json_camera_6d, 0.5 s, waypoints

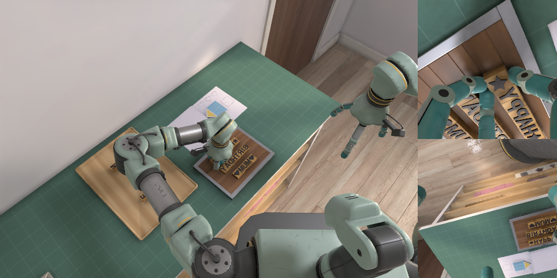R 415 -17 894, -1 54 84, -100 -2 0, 142, tips 0 -82 147, 71 41 147, -71 41 147. L 34 86 1150, -2 52 85, -73 -59 34, 19, tips 0 35 147, 8 -4 147, -7 -5 147. Base. Camera 1046, 1 -54 -84
{"right": {"position": [0.415, -0.017, 0.894], "rotation": [-0.013, 0.839, -0.544, -1.000, -0.016, 0.000], "gripper": 0.142, "thumb": [0.000, -0.082, 0.147], "index": [0.071, 0.041, 0.147], "middle": [-0.071, 0.041, 0.147]}, "left": {"position": [0.034, 0.086, 1.150], "rotation": [-0.681, 0.617, -0.395, -0.732, -0.588, 0.343], "gripper": 0.019, "thumb": [0.000, 0.035, 0.147], "index": [0.008, -0.004, 0.147], "middle": [-0.007, -0.005, 0.147]}, "base": [0.000, 0.000, 0.000]}

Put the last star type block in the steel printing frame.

{"right": {"position": [0.415, -0.017, 0.894], "rotation": [-0.013, 0.839, -0.543, -1.000, -0.016, -0.001], "gripper": 0.142, "thumb": [0.000, -0.082, 0.147], "index": [0.071, 0.041, 0.147], "middle": [-0.071, 0.041, 0.147]}, "left": {"position": [0.035, 0.087, 1.151], "rotation": [-0.680, 0.617, -0.395, -0.733, -0.588, 0.342], "gripper": 0.004, "thumb": [0.000, 0.026, 0.145], "index": [0.003, 0.002, 0.143], "middle": [-0.004, -0.001, 0.146]}, "base": [0.000, 0.000, 0.000]}
